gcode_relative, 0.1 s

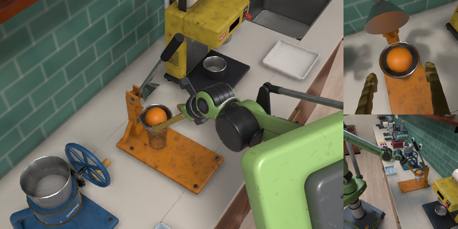R 701 357 200, 51 39 -77, 61 -79 0, 96. Camera -86 476 1140, 64 -10 -76, -17 -99 -1

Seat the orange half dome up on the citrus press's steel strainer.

G91 G1 X-17.0 Y-14.0 Z-3.3 A0.0 B0.0 C0.0 S95.9
